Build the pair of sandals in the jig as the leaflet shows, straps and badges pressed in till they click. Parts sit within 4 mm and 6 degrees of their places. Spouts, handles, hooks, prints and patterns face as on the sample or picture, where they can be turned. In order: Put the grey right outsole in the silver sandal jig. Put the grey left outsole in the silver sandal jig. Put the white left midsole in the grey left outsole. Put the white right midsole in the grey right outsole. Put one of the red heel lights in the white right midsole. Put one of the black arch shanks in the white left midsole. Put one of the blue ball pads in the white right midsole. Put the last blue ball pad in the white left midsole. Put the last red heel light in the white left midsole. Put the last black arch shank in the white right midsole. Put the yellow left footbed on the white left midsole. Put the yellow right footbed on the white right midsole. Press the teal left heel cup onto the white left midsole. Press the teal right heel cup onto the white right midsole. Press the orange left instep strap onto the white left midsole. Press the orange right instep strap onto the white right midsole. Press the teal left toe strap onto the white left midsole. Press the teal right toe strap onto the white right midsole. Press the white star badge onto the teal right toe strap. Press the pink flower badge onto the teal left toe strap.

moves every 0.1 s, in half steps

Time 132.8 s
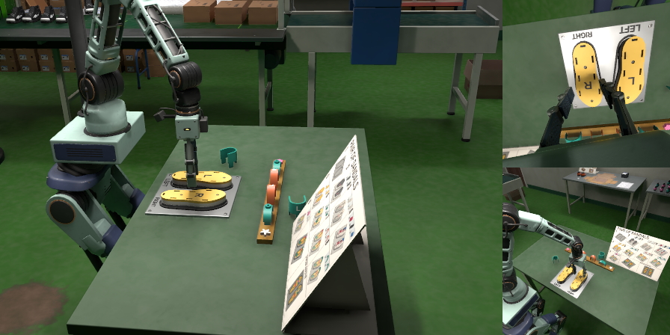C526 R455674602499600500495500600061e408547649

R561496488500462500500
R559502486500464500500
R561500486500464500500
R559500488500462498500
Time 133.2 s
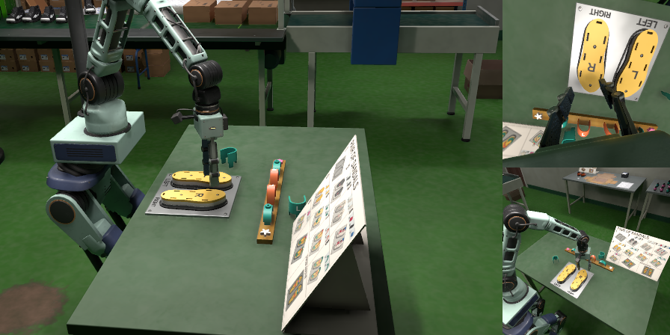C526 R468673599499600500467499595061e414551644

R559500488500462498500
R559500488500464500500
R559500488500464500500
R561500488500464498500
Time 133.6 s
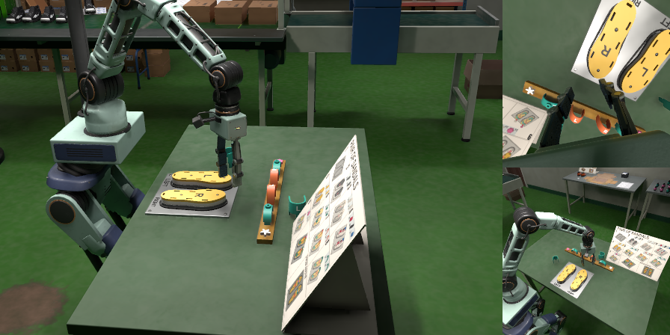C526 R482674596499600501442499581061e421557639

R559500486500464498500
R559500488500464498500
R559500488500464498500
R559500488498462500500
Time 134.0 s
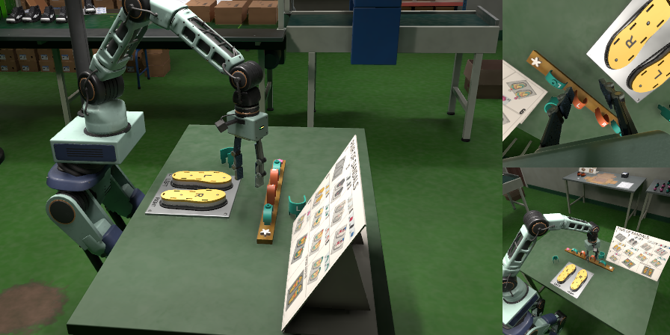C526 R495673593499600501422499562061e428564634

R559500488498464500500
R561500488500464498500
R559500486500462498500
R559500488500462500500
